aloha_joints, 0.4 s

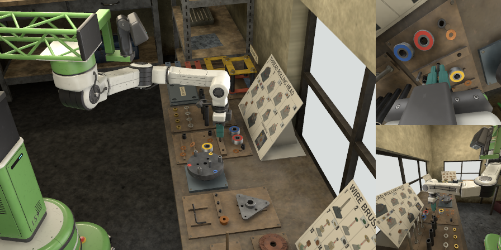R joints -79 72 89 79 -72 -87 -1, 765 305 863, 0 0 -100, 0 -100 0, 8. Torso joints 429. Base. Camera 944 -1156 1962, -17 80 -58, 98 18 -5
[-1.371, 1.249, 1.553, 1.383, -1.248, -1.527, -0.016, 0.09, 0.429, 0.000, 0.000, 0.000]

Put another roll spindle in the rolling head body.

[-1.383, 1.314, 1.530, 1.600, -1.312, -1.618, -0.206, 0.00, 0.428, 0.000, 0.000, 0.000]
